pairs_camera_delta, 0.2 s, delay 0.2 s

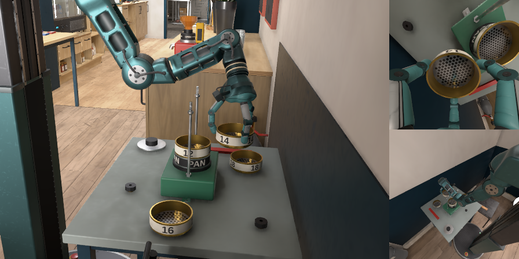R 114 3 1057, -3 93 36, -33 -35 88, 99, tips 0 -59 153, 49 28 153, -50 29 153. Base. Camera 561, 4 -93 -36

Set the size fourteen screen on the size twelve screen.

position x=-90 y=-31 z=+16 rotation rx=+0.0 ry=-0.9 rz=+0.2 grip=-15 thumb thumb_x=+0 thumb_y=+17 thumb_z=-1 index index_x=-22 index_y=-13 index_z=-3 middle middle_x=+23 middle_y=-13 middle_z=-3 | base forward=+0 left=+0 turn_left=+0.0
